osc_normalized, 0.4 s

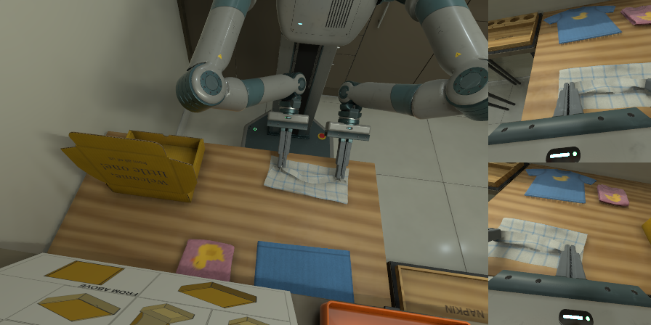R 486 -69 34, 76 0 -65, -1 -100 -1, 2. L 505 121 36, 76 0 -65, 0 -100 0, 2. Base. Camera 989 -135 835, -52 -6 -85, -13 99 1

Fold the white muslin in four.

[-0.010, 0.002, -0.008, 0.000, 0.000, 0.000, 0.99, 0.002, 0.001, 0.002, 0.000, 0.000, 0.000, 1.00, 0.000, 0.000, 0.000]
